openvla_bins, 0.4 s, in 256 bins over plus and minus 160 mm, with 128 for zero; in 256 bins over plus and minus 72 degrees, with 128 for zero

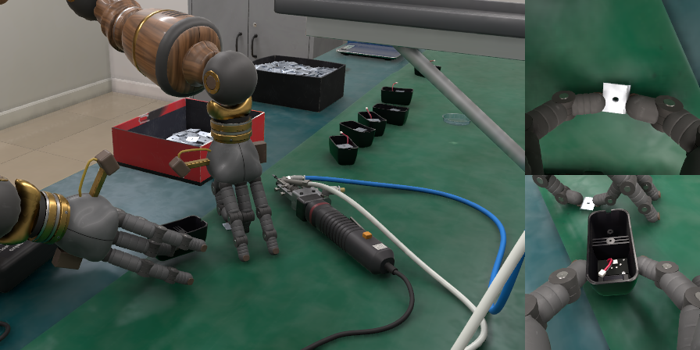R -139 83 822, 70 21 68, 61 33 -72, 34, tips 0 -27 144, 23 78 145, 0 25 147, -23 78 145. L -44 80 945, 0 93 37, -42 -34 84, 15, tips 0 19 129, 23 -95 136, 0 -13 130, -23 -94 136. Camera 447, 3 -92 -39

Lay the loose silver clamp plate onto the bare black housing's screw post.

128 128 128 128 128 128 38 128 128 128 128 128 128 128 128 128 128 128 128 128 119 125 128 128 128 0 128 128 128 128 128 128 128 128 128 128 128 128
